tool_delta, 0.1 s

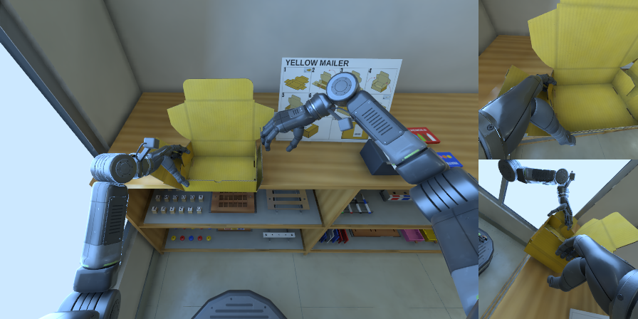R 119 437 431, -16 99 -1, -99 -16 -3, 50, tips 15 15 124, 21 80 125, 4 79 125, -12 80 122, -27 82 109. L -168 508 409, 64 77 7, 17 -5 -98, 96, tips 15 20 119, 23 -113 118, 2 -122 118, -12 -113 119, -28 -110 98. Base. Head 0 47. Camera 571, 0 75 66, 100 0 0

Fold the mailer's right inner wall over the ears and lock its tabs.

R500500500500500500501t500500500i500500500m500500501r500500500l500500500 L499500502499500499500t500483504i498507504m502510502r500503502l500503502 B500500500
